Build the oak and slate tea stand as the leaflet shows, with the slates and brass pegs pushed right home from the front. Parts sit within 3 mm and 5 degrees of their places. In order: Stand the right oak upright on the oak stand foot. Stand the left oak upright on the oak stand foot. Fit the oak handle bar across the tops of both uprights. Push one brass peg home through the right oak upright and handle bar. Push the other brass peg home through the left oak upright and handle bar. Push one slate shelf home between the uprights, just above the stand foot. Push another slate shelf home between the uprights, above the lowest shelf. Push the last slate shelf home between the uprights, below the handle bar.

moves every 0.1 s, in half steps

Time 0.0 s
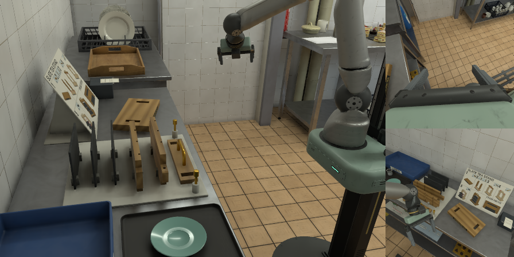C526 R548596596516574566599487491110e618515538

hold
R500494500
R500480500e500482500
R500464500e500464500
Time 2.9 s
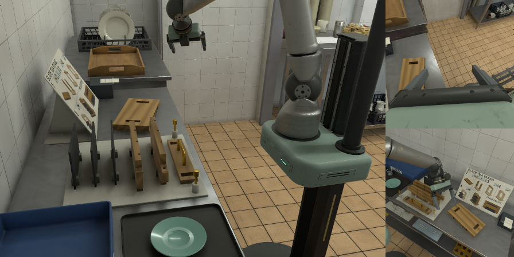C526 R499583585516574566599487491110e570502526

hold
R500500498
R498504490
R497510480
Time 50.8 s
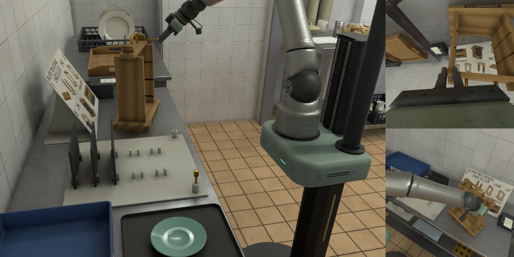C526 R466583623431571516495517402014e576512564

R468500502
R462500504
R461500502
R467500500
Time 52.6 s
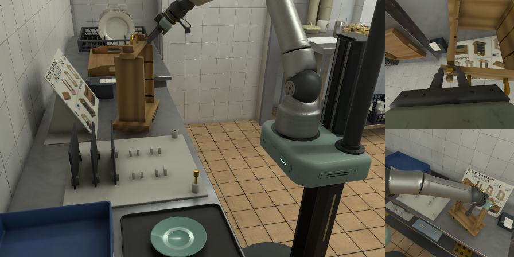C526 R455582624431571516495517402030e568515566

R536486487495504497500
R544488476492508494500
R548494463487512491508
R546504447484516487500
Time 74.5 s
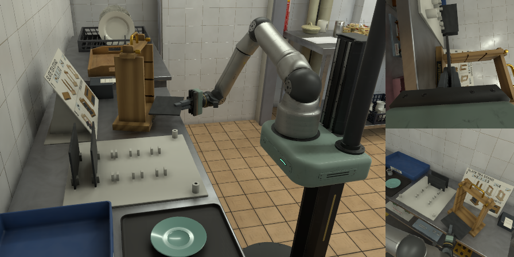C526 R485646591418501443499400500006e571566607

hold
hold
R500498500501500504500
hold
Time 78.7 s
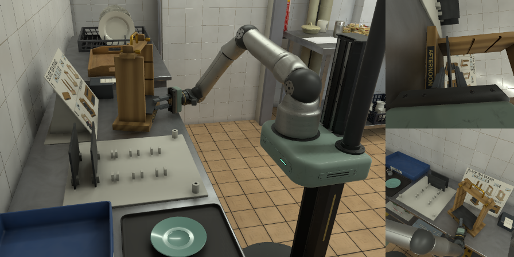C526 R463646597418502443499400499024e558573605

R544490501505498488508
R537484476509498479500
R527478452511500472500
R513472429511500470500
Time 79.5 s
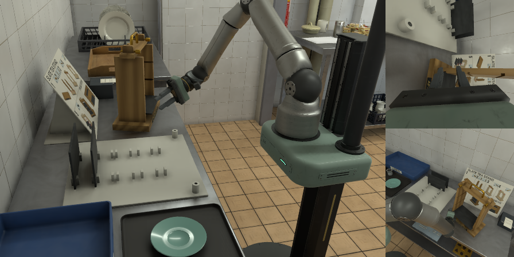C526 R468635570427543446458411485032e558536586

R472466408508500465500
R467468409506500466500
R463470412506500467500
R460470415504500466500
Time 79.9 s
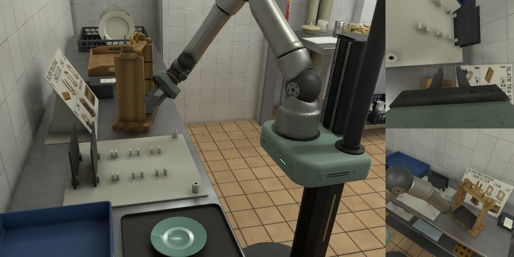C526 R461628550441563449436425482032e551522566

R455472414504500466500
R452474415504500466500
R450476418502500467500
R446478419502500467500
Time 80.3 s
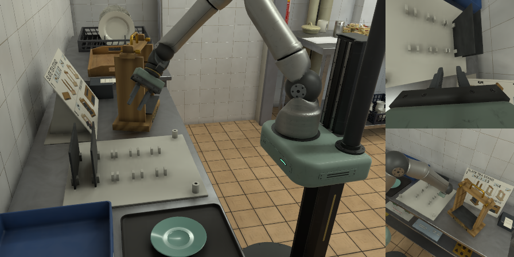C526 R451623534457575450421441480032e543519548

R444482419501500465500
R444486417499498463500
R442488420497498464500
R443494424495500466500
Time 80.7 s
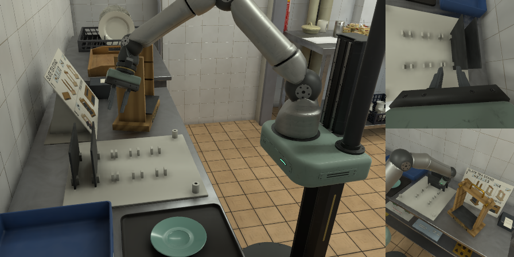C526 R437619514482584449408468479032e529526534

R446498425494498467500
R451504430491498465500
R458512434492498467500
R469514444491498471500
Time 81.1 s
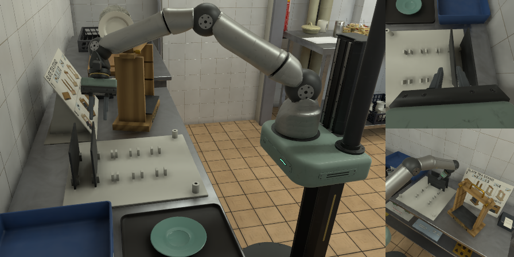C526 R428620501503583445403489478032e513544527

R478514456490498478500
R487512472492498485500
R494506483494498493500
R499502494
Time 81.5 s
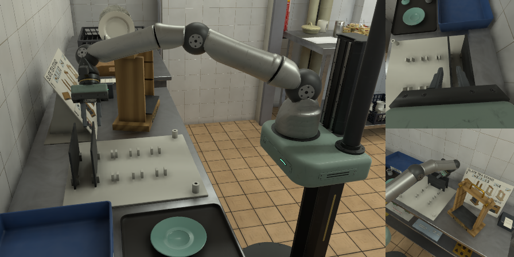C526 R425623493514579440403500477032e506559525

R500502500
R500500500500500500500
hold
R498500500
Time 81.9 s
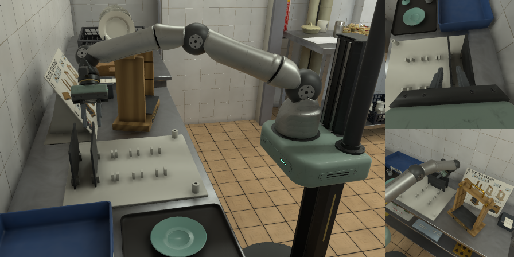C526 R425623493514579440403500477032e506559525

hold
hold
R501504498
R502510491
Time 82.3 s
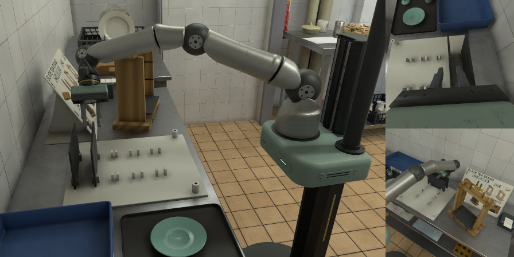C526 R425623493514579440403500477032e506559525

R502520485
R505528478
R506536474
R507538471
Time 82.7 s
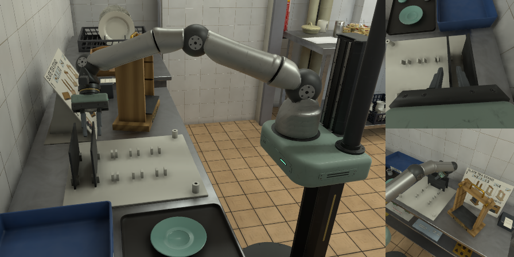C526 R426630488514579440403500477032e505560523

R506534474
R503524481
R503516489
R502508493
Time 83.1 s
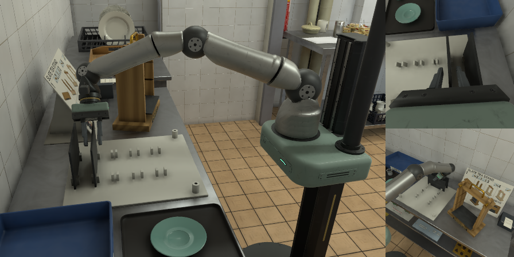C526 R427635484514579440403500477032e505561521

hold
hold
R500500500500500500468
hold
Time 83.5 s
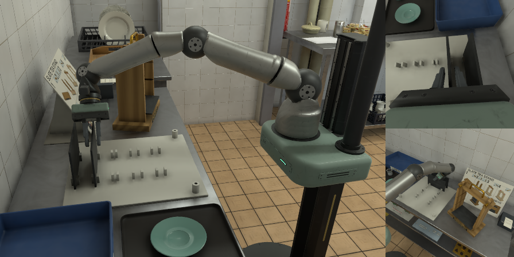C526 R427635484514579440403500477008e505561521

hold
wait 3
R500496500
R500488500
R500474500
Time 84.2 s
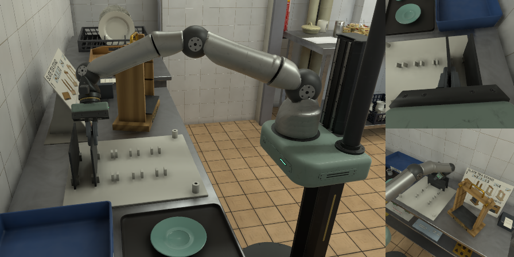C526 R427634484514579440403500477006e505560521

R500460502
R503450503499502502500
R508442508499504504500
R523440519498506509500
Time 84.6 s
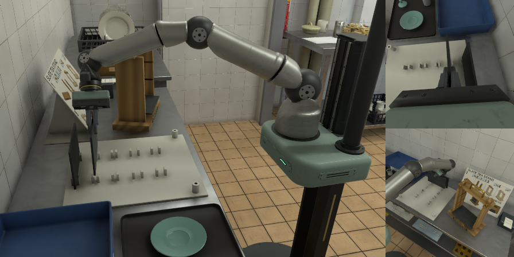C526 R429623485511579440402497479006e508553522

R537444530497508513500
R555452544497512519500
R569464553498512525500
R579474558497512528500
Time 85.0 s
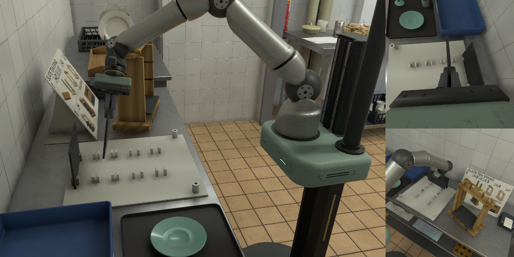C526 R441614495492578438403480488006e524530528

R582486562497512530500
R581496566497510530500
R579500568497508530500
R576504571498508532500
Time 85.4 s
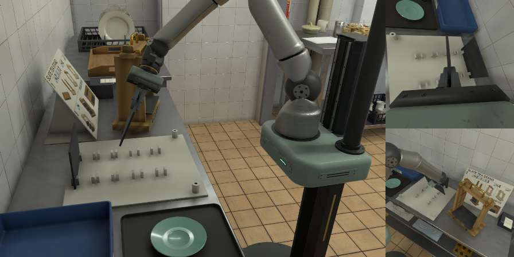C526 R458613509469571437410457496006e544515536

R573506574498508533500
R571508577498508533500
R566510582498506533500
R561512586499506535500
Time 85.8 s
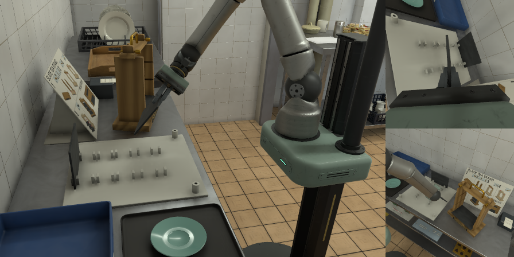C526 R474615527448560439423436502006e557510544

R557512587499506535500
R554514589499506535500
R548514591499504537500
R541516595499504537500
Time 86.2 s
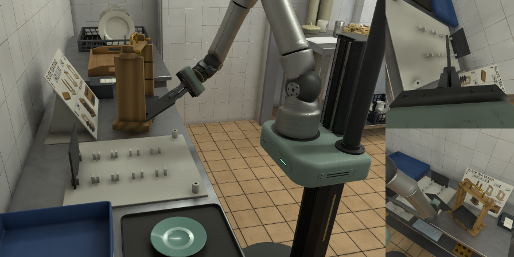C526 R484618544433545441441419506006e560513556

R535516598499504537500
R530516602502504539500
R524516601502504539500e514562594
R514514602504504538500
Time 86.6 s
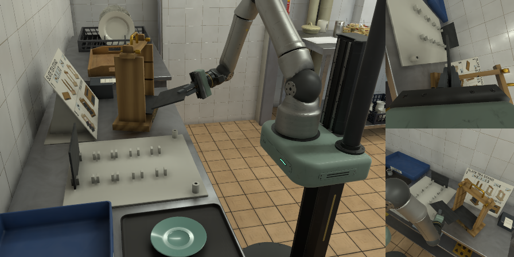C526 R491622569420521443470405507006e562524576

R505514602504502538500
R493514593505500534500
R483512579508500531500
R475506556508498525500
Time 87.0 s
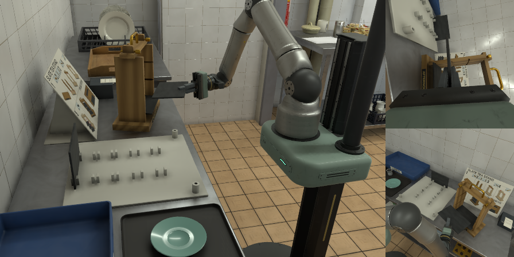C526 R489625588417504444494400502006e563540591

R472504536506498515500
R478502518502500510500
R487498505
R494498501500500502500
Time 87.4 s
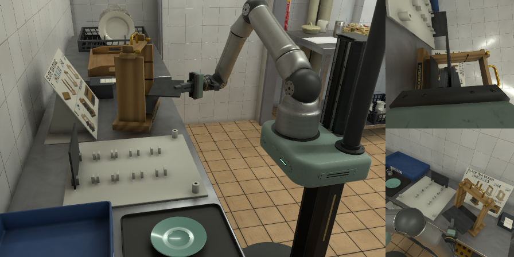C526 R485626592418500443500400500006e562546595

hold
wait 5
R498496499
R496496499
R492496500
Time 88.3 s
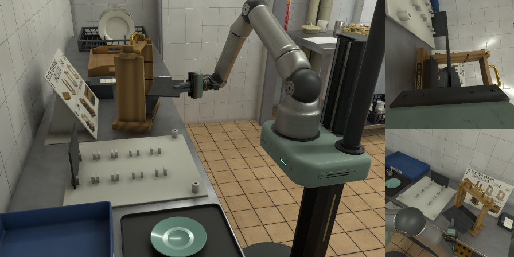C526 R484626591418501443499400500006e561545594

R488496501
R480498501
R471498501
R457498503
